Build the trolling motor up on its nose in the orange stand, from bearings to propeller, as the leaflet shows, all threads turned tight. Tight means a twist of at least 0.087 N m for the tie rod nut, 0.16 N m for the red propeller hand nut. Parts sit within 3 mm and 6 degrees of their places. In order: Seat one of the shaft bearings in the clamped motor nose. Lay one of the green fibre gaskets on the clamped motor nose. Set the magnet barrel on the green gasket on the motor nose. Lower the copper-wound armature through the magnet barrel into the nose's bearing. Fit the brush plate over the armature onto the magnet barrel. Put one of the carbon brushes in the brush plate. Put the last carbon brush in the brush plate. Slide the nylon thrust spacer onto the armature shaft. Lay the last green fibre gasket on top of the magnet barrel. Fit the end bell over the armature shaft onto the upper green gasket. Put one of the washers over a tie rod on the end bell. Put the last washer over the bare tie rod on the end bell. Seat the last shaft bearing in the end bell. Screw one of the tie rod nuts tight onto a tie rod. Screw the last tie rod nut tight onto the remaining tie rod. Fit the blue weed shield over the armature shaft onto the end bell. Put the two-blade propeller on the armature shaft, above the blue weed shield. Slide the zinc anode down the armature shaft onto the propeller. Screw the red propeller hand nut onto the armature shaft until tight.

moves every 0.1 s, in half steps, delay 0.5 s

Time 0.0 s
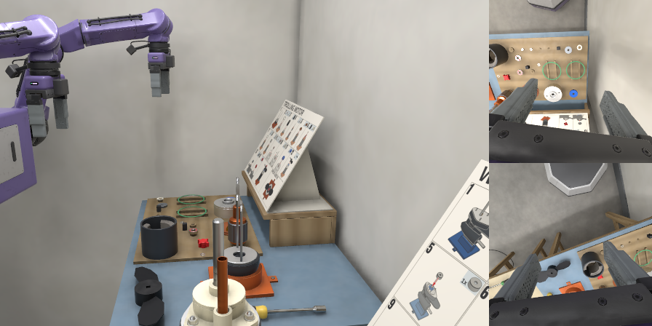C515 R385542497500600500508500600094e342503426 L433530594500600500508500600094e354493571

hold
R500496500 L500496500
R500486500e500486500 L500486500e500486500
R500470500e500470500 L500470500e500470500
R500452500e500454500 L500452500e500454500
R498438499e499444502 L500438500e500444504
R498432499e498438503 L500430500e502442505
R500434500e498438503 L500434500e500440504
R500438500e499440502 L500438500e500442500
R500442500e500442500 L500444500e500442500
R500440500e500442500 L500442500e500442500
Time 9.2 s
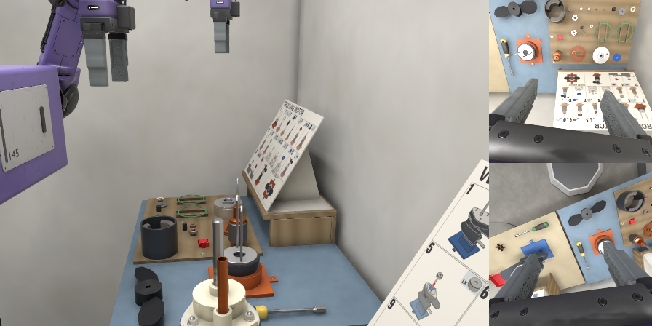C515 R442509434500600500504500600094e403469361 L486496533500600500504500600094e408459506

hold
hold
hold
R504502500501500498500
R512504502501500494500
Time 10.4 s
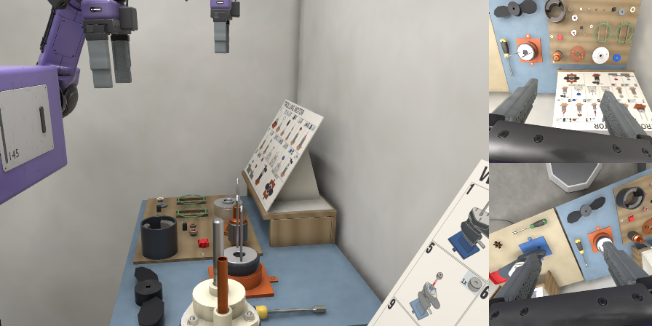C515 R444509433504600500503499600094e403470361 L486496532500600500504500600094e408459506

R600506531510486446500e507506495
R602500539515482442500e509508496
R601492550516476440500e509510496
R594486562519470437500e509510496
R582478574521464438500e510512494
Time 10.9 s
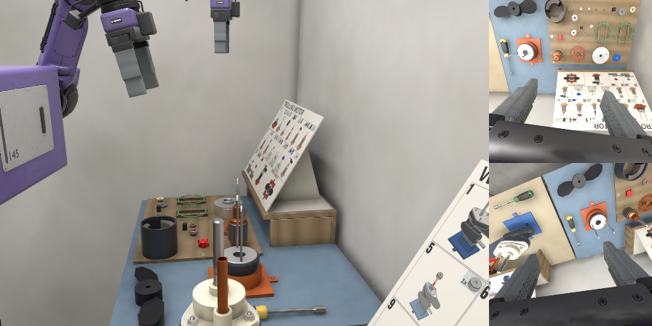C515 R458512436526596503500497600094e404470361 L486496532500600500504500600094e408459506

R564474586524456438500e510512494
R543472598526448441500e513514493
R519468609528440442500e513514493
R496456617531434444500e514516492
R471442621532426443500e515518490
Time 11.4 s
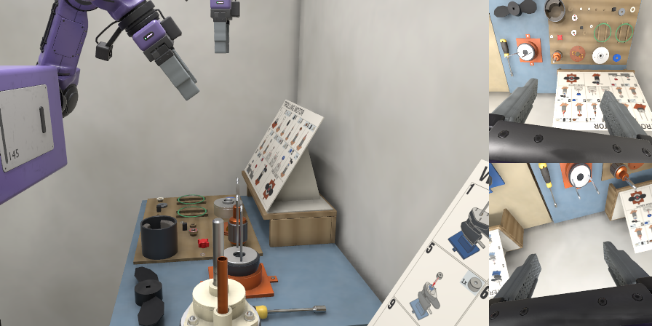C515 R479512446562576520480490598094e406472361 L486496532500600500504500600094e408459506

R441430621533418445500e516522488
R411430613529410448500e517524487
R382444599522404453500e517528487
R356466580513400457500e518530485
R342492556502398460500e518532485
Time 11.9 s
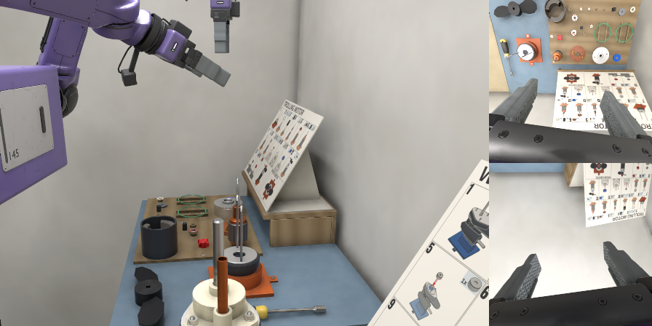C515 R484504467570542557441489580094e409474360 L486496532500600500504500600094e408459506

R337524528487398463500e518530485
R341562497471400465500e517530487
R357592468459406467500e517530487
R379618441447416468500e514530487
R409634417435426468500e513528489
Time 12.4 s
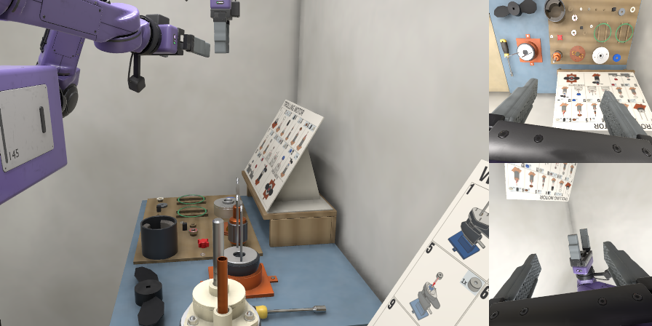C515 R463494486530514594405506530094e412479358 L486496532500600500504500600094e408459506

R439646397427436466500e512526491
R473646381421448465500e512524491
R502640370419458461500e511522492
R529626363417470460500e510520494
R551610361419478457500e509518496
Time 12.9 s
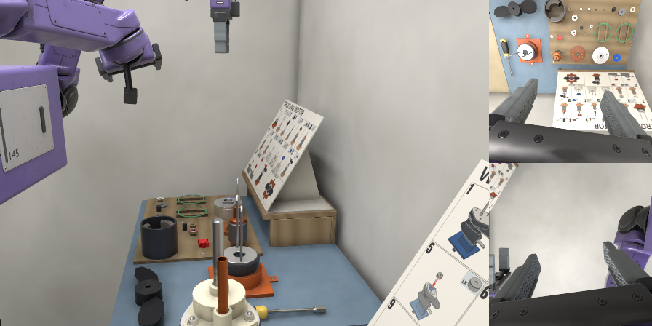C515 R438508482481534592408525471094e414483355 L486496532500600500504500600094e408459506

R568590364423486457500e507516495
R576570369428492457500e506514497
R581552376434496458500e506512497
R580534387440500459500e506512497
R577522401448502462500e505510498
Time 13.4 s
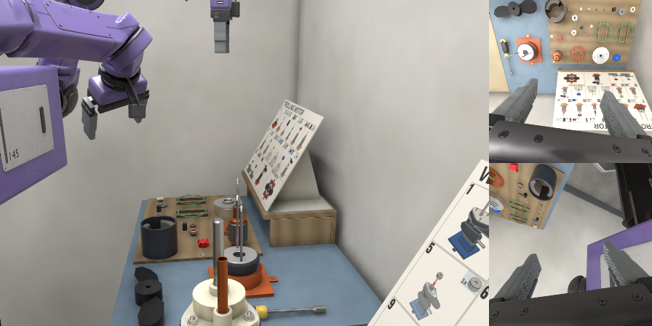C515 R435537456472582550430518431094e416489352 L486496532500600500504500600094e408459506

R569510415455504466500e504508497
R559502428464504470500e503508499
R549498442471504474500e501506498
R535496458479504481500e501504498
R522498473485502487500
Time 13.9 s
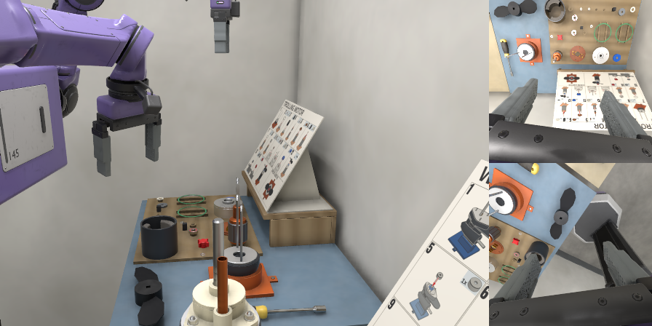C515 R450547433496599509435504424094e417493351 L486496532500600500504500600094e408459506

R512498486
hold
hold
hold
hold
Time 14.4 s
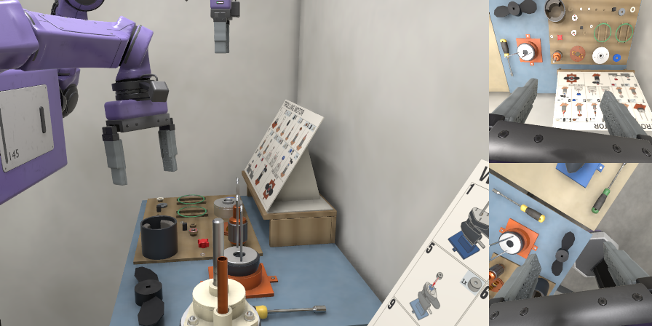C515 R458548422511599491434500425094e418494351 L486496532500600500504500600094e408459506

L500500500
L503504499498498499500
L506514501494496499500
L512526500490494497500
L516538500484490496500e501498519
L521550500481486494500e501496526
L526560499475482491500e502494533
L531572499474478490500e503494536
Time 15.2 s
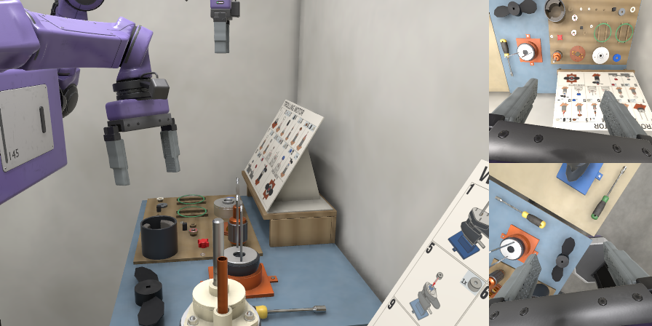C515 R459547421513598488434500425094e418494351 L486497532500600500503500600094e408459506

L534582496469474490500e505494540
L538592494466470488500e506496547
L541600489464466487500e506498554
L541608484464462487500e505500560
L539612480461458487500e507502566
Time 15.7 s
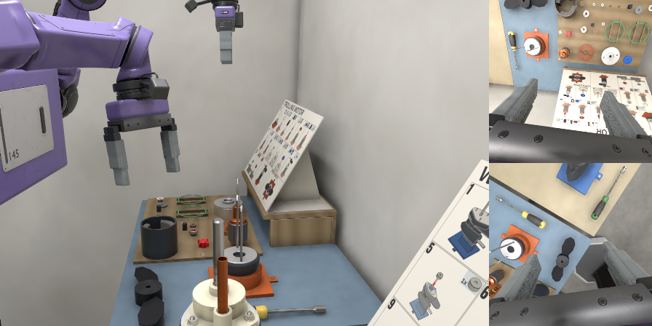C515 R459547421513598488434500425094e418494351 L489504532504599490497510599094e409459510

L537616475461454487500e507504573
L536616470460448489500e508508580
L535614462459444491500e508514587
L533608459458440493500e509520594
L530600455459436495500e508528601
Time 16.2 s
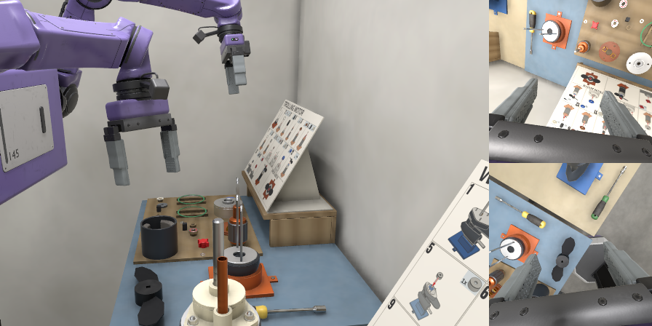C515 R459547421513598488434500425094e418494351 L497522531515594470479533592094e410458519

L527588453458432497500e506534604
L522576453457428499500e504544608
L517562457458424501500e500552610
L511548465456422505500e496562613
L508532474456418509500e492570612
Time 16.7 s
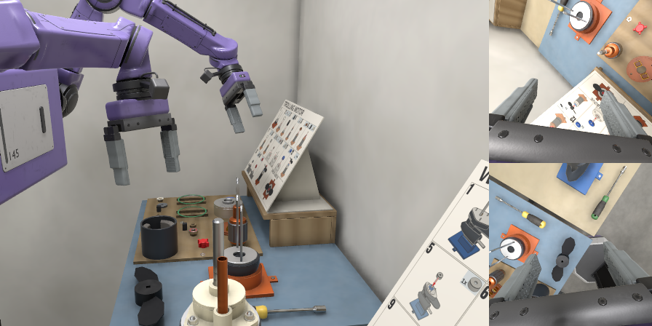C515 R459547421513598488434500425094e418494351 L504544524534582454454557568094e412461534

L501522487454416513500e488578610
L495510502454414516500e483586608
L487504515455412518500e477592602
L478498531456414521500e469596595
L467496543458414525500e463594587
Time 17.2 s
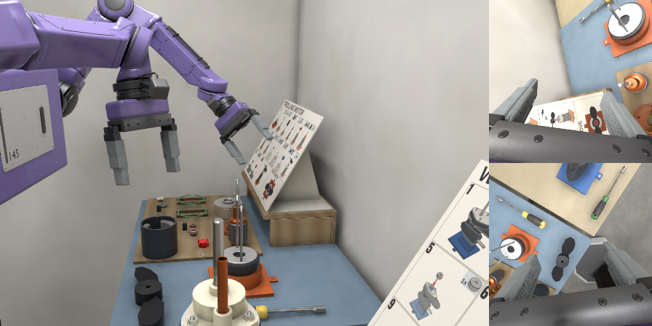C515 R459547421513598488434500425094e418494351 L509559516557569455432570521094e413469554

L456494553460416526500e460596576
L445496561464420528500e455594567
L436496565465422529500e451590558
L430498566467426530500e450584548
L424500565469430531500e451580539
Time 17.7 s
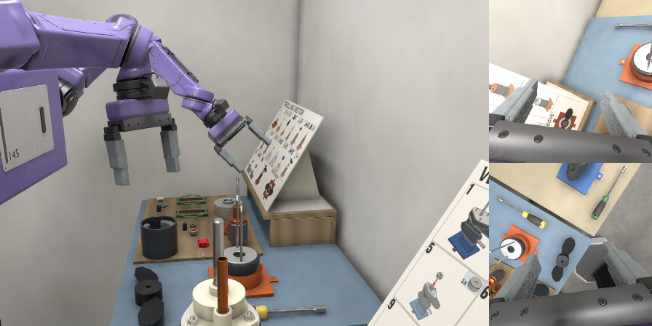C515 R459547421513598488434500425094e418494351 L507562516572564474432557453094e409489578

L422502561470434529500e450574532
L419502558473440528500e452568524
L420502552476444526500e451560521
L424502545479450525500
L430504539482456524500
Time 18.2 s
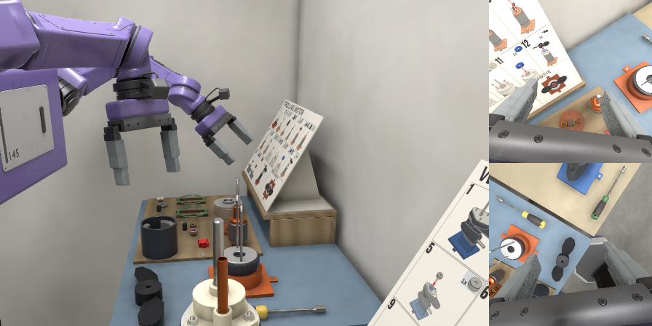C515 R459547421513598488434500425094e418494351 L496561528567574495461529413094e399507590

L438504532484462521500
L447504525487470518500
L457502519490476513500
L469500515494482510500
L479500509496488507500
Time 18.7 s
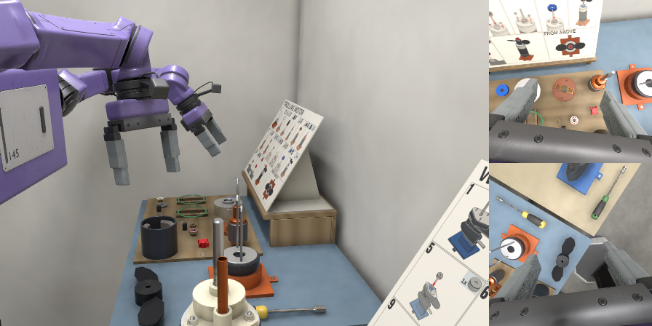C515 R459547421513598488434500425094e418494351 L482561538554584504492510401094e391517594

hold
hold
hold
L500504500
L504518497502504497500
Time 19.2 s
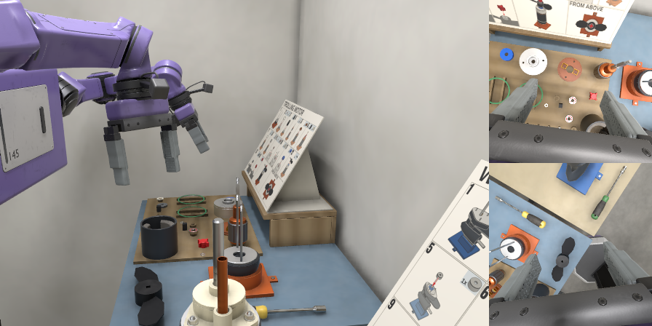C515 R459547421513598488434500425094e418494351 L471562543543590506513500401094e385524595

L505538496502508492500
L511572492503514483500e474528501
L514602487502520476500
L514628483502526469500
L508638477499528465460
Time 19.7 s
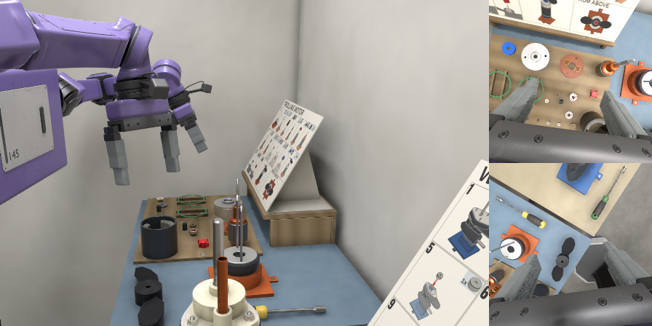C515 R459547421513598488434500425094e418494351 L470562544542590506515500401094e385525595

L492640473499530465460
L476638466497530464460
L462634462496528466480
L455626461495528468500
L458604465496524475500
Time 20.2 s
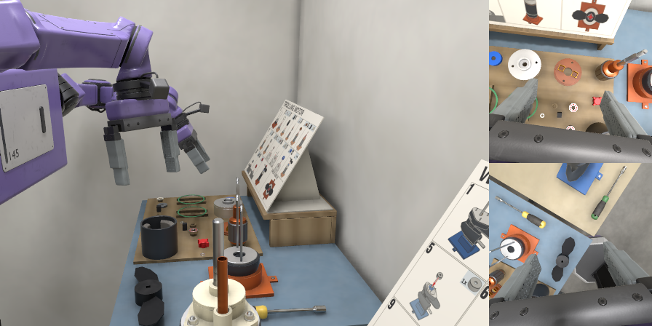C515 R459547421513598488434500425094e418494351 L473581542556583502502501400094e378531595

L467578472496518482500
L479546481497512489500
L488526489497506494500
hold
hold
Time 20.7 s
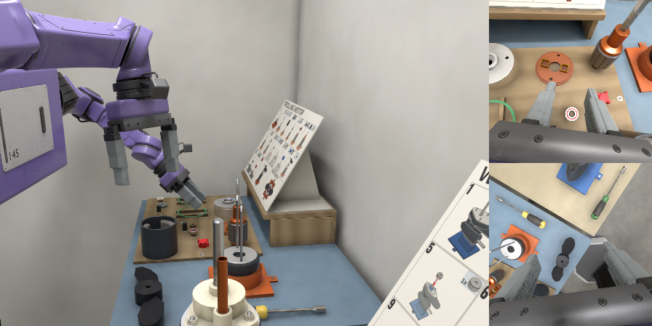C515 R459547421513598488434500425094e418494351 L468607536572569489484501401044e369539593

hold
hold
L502514501
L502528501
L502542501
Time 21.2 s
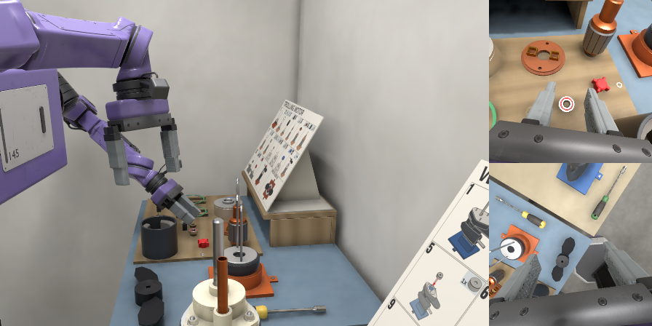C515 R459547421513598488434500425094e418494351 L465613533575565484479500402044e365543592

L503542499
L501532498
L501518498
hold
hold
hold
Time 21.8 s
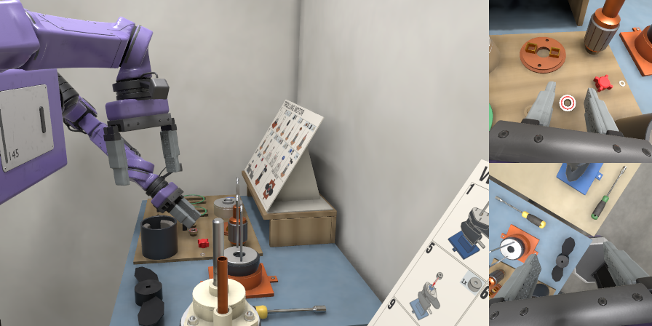C515 R459547421513598488434500425094e418494351 L465616533575565484479500402044e365546591

L500500500500500500460
L500500500500500500460
L500500500500500500460
hold
hold
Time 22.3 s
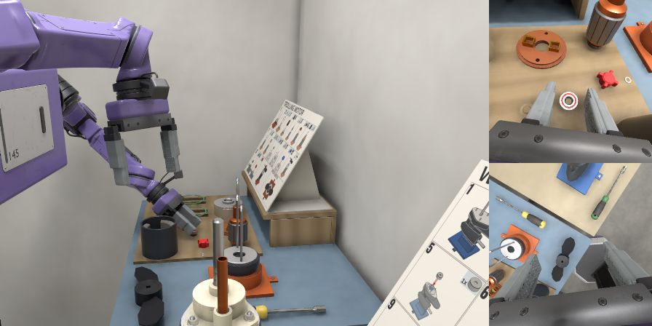C515 R459547421513598488434500425094e418494351 L465620533575565484479500402044e365549590

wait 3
L502486501
L505468503
L514434508e511452518
L525406509
L539388504
L549386491
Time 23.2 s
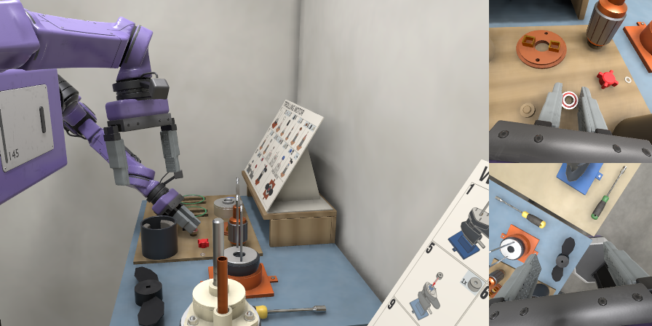C515 R459547421513598488434500425094e418494351 L465620533575565484479500402026e365549590

L558410466
L560442447e651396509
L564466431e699364486
L567482414503498499500e719360454
L561490392500496500500
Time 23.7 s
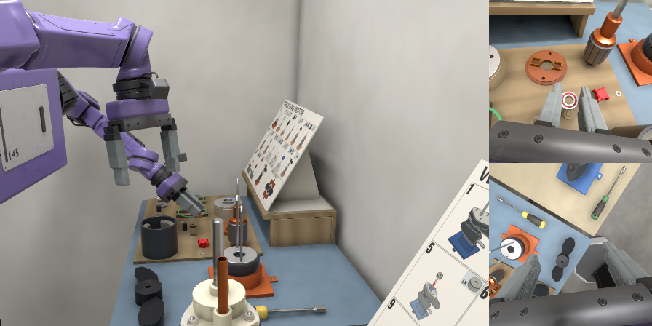C515 R459547421513598488434500425094e418493351 L470603534575565484479500402026e369538593

L537494369500490500500
L510494361498484499500
L485494360498478499500
L476498363498474499500
L485506368500472500500
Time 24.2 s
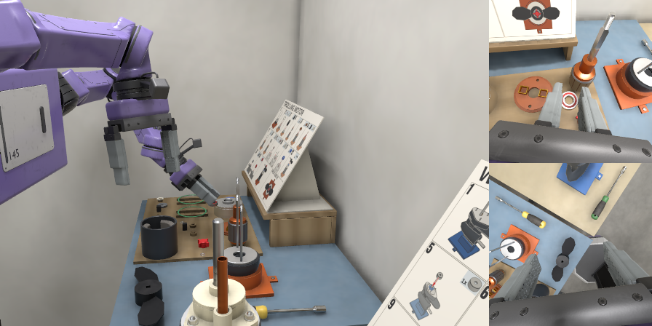C515 R459547421513598488434500425094e418494351 L482596524575565485480501402026e395520593

L501516368500472500500
L518526370500472500500
L531530380499474502500
L535528401499478502500
L540526429497484501500
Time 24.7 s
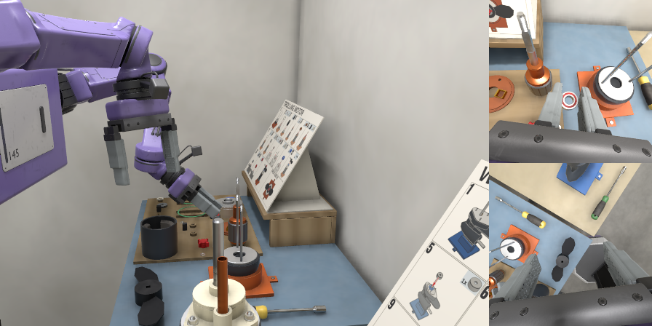C515 R459547421513598488434500425094e418493351 L483595498576564495493500400026e429510571

L545522461
L547520485498496499500
L546518500
L538516505
L525510505
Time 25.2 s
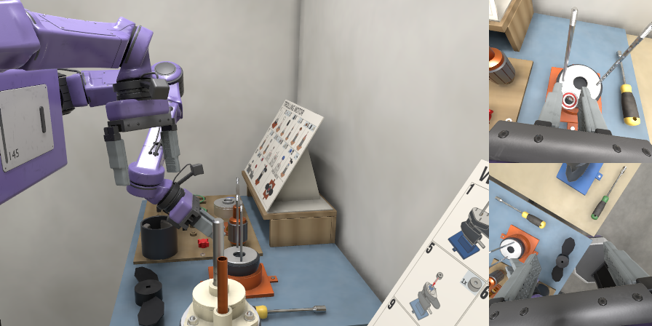C515 R459547421513598488434500425094e418493351 L488600474575565509512500401026e448517538

hold
hold
hold
L508502502502500501500
L512506502
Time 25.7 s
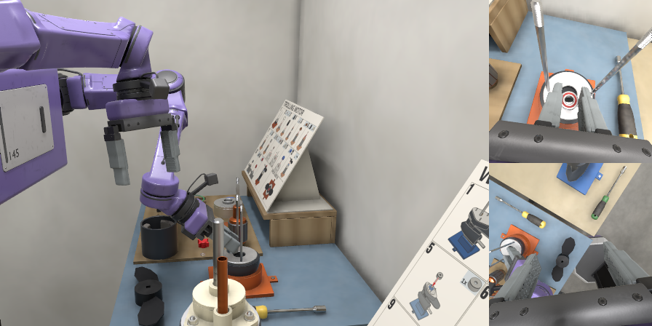C515 R459547421513598488434500425094e418494351 L496604472575565510514500401026e448521535

L515508502501498503500
L512510502
L508512502
L503512502
hold
L500504500
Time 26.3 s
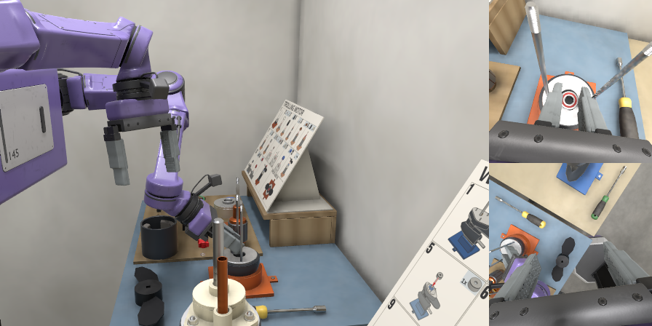C515 R459547421513598488434500425094e418494351 L498604472575565511514500401026e448522535

hold
hold
hold
L500500500500500500510
L500500500500500500508
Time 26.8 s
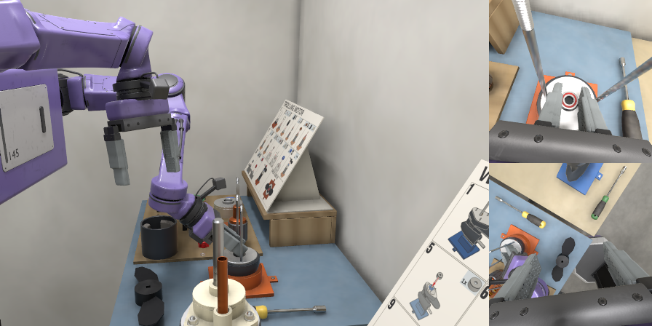C515 R459547421513598488434500425094e418494351 L500606472575566511515500401026e448523535

hold
hold
L498498499
L492494498
L483488497
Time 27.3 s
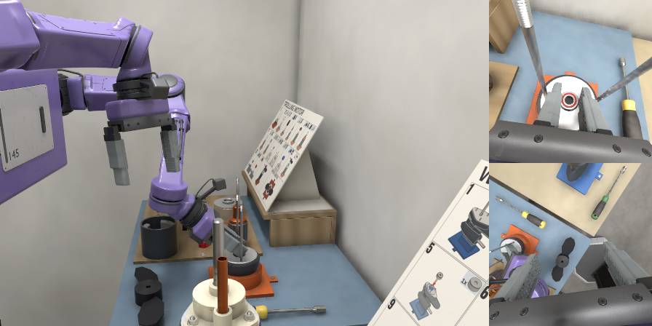C515 R459547421513598488434500425094e418494351 L500607473575566511515500401034e448524535

L470480497
L459472495
L457472494
L464476495
L477486496
hold
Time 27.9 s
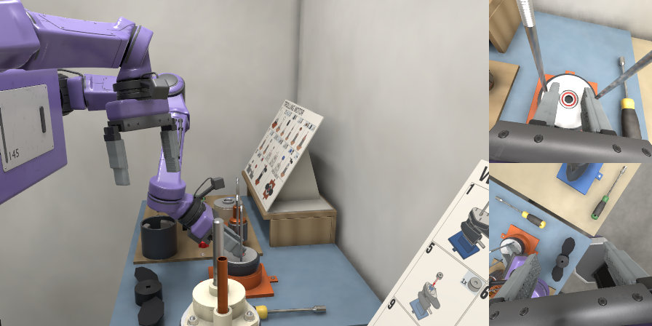C515 R459547421513598488434500425094e418494351 L498606472575566511515500401034e448523535

hold
hold
L496500516
L489500535500498500500
L480500569500496500500
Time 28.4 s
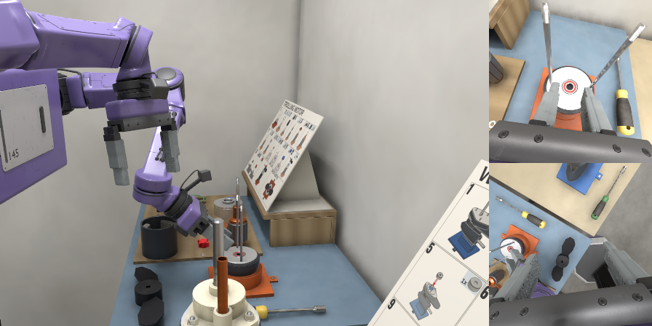C515 R459547421513598488434500425094e418494351 L491601471575566511515500401034e448519535

L470502598
L462504621501494498500e470474589
L458504632501494498525
L457502637501492498500
L456502638500492500500
L456504638500492500500
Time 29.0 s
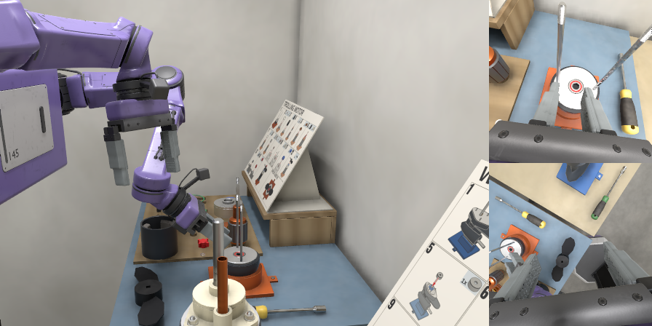C515 R459547421513598488434500425094e418494351 L489601477575566512516500401034e447517542

L455504640500492500500
L455504640
L455504640503492499500
L456506638500492500500
L457510634500492500500
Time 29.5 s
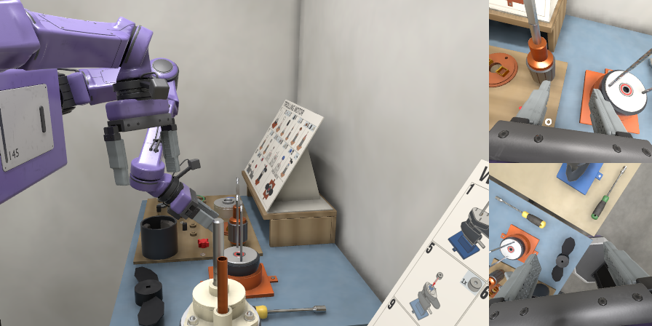C515 R459547421513598488434500425094e418493351 L482602500575565515519500402059e440513558

L462516621500494500500
Re500502500 L464522604500494500500e352548563
Re500502500 L469528588e393524536
L469534588500496500500e450472511
L465538602501494498500
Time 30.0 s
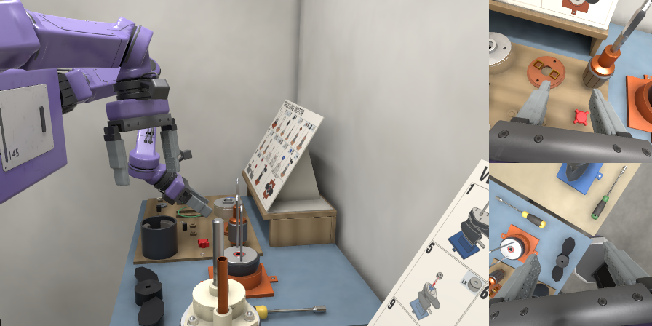C515 R459547421513598488434500425094e418494351 L473602531574565519524501403059e413514585

L462542621
L459542630500492500500e520426481
L462536612500492500500e524446482
L471526585e516466488
L482516552
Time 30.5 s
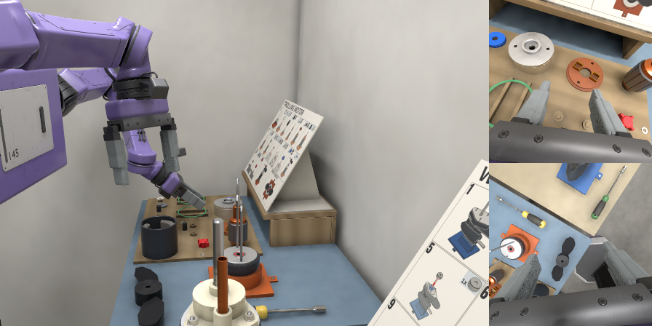C515 R459547421513598488434500425094e418494351 L467606549574565520527500404059e393518593

hold
L496504511
hold
hold
hold
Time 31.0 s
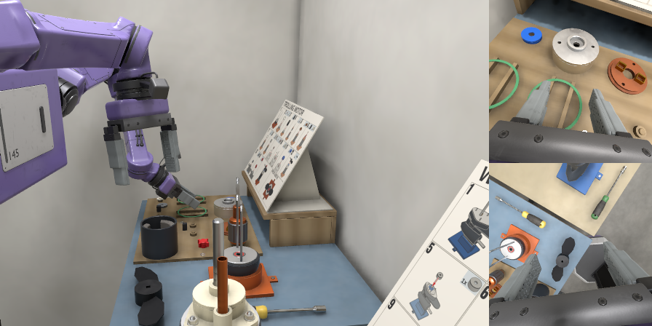C515 R459547421513598488434500425094e418494351 L460614572573564523530500405059e396505590

hold
L500512500
L502524501
L502534501
L502536501
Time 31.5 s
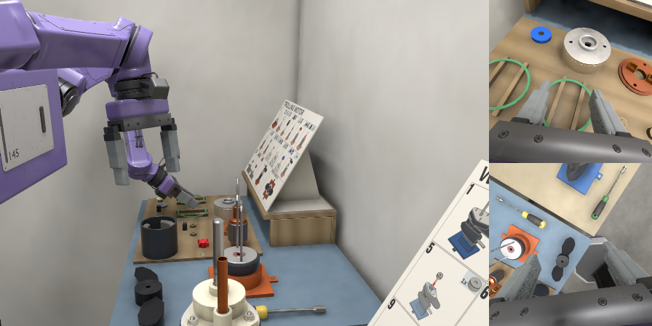C515 R459547421513598488434500425094e418494351 L460615574573564524531500405059e396505590

L500528500
L501516498500498500507
hold
hold
hold
hold
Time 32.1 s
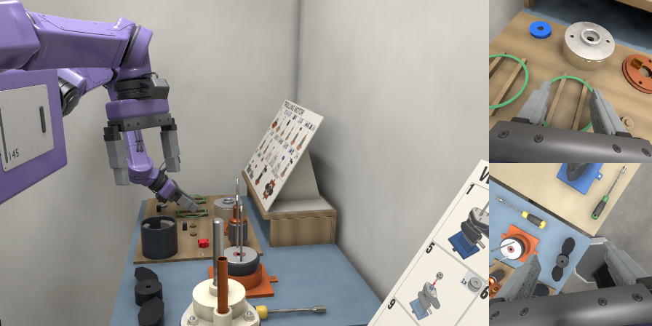C515 R459547421513598488434500425094e418494351 L460619574573564524531500405059e395510592

hold
L501486498
L505470491
L520444472
L536422449
L547408432
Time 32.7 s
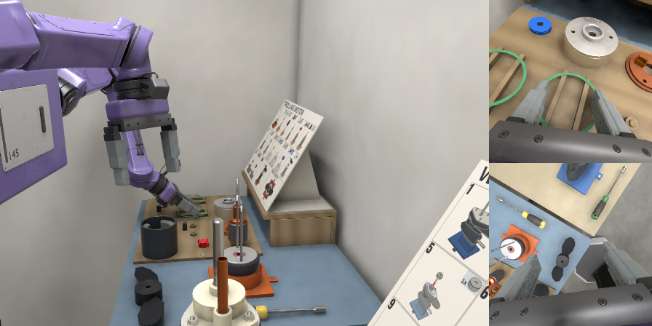C515 R459547421513598488434500425094e418494351 L460621574573564525532500405066e393514593

L555400423
L557400420
L558398418
L556398417
L556398417
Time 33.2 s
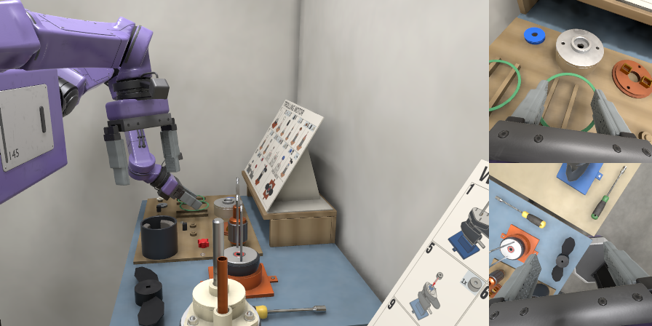C515 R459547421513598488434500425094e418494351 L463613570573564524532500405066e396507591

L557398415500502500500
L555400411500506500500e527440453
L546408402500516500500e521444454
L538418393500526500500
L526430384500538500500
